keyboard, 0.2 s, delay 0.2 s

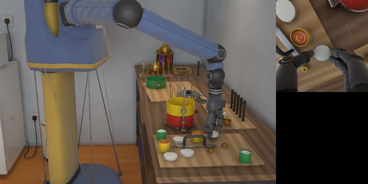R 346 632 1478, 1 100 0, 51 -1 86, 48, tips 0 -36 177, 15 34 178, -15 34 178. Base. Camera 677, 0 29 96, 100 0 0

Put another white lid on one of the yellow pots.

> a25 r13 s16 e7 x15
